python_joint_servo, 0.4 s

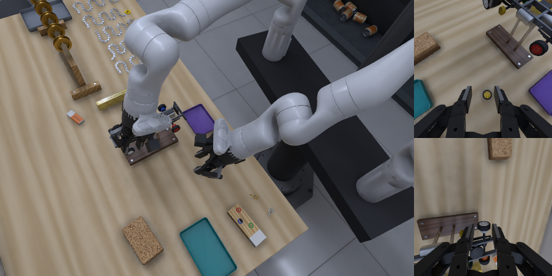R joints 29 55 8 39 -3 68 73, 742 -13 144, 30 7 -95, 94 13 30, 32. L joints 23 28 -2 112 -11 4 14, 582 84 100, 51 -26 -82, -45 -89 0, 40. Camera 744 364 828, -25 -41 -88, -91 40 7
right.servo_j([0.503, 0.966, 0.134, 0.687, -0.048, 1.189, 1.280])
right.gripper.move(0.032)
left.servo_j([0.396, 0.497, -0.034, 1.956, -0.198, 0.078, 0.241])
left.gripper.move(0.040)

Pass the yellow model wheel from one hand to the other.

right.servo_j([0.374, 0.873, 0.022, 0.756, -0.202, 1.199, 1.280])
right.gripper.move(0.040)
left.servo_j([0.409, 0.537, -0.052, 2.034, -0.205, -0.042, 0.231])
